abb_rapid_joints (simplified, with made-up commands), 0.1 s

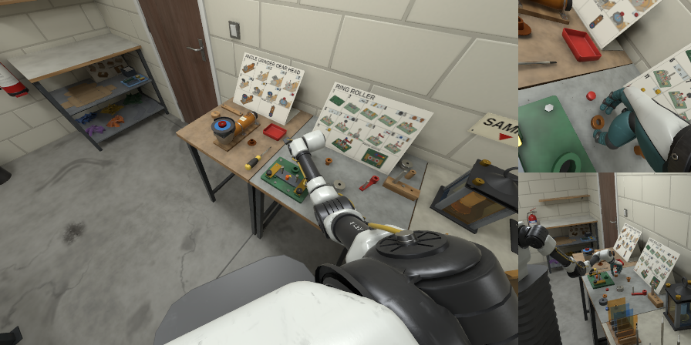R joints 27 21 62 3 -56 25, 563 -461 28, -1 0 -100, 86 -51 0, 40, tips 15 19 124, 23 74 125, 6 74 125, -10 40 66, -21 40 59. Torso joints 456. Base. Head -22 52. Camera 61 -33 701, 57 -23 -79, -38 -93 0
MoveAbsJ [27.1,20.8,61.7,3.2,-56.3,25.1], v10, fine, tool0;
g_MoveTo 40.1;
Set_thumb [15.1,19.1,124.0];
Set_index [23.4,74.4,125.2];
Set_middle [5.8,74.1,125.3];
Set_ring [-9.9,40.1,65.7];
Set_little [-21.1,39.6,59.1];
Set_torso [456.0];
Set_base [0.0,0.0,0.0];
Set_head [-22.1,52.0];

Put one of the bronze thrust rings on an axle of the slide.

MoveAbsJ [26.4,20.5,60.6,2.8,-54.2,25.6], v100, fine, tool0;
g_MoveTo 32.2;
Set_thumb [15.0,22.2,124.0];
Set_index [23.4,70.4,125.2];
Set_middle [5.8,69.1,125.3];
Set_ring [-10.0,40.1,65.2];
Set_little [-21.6,39.6,58.4];
Set_base [0.0,-0.1,0.0];
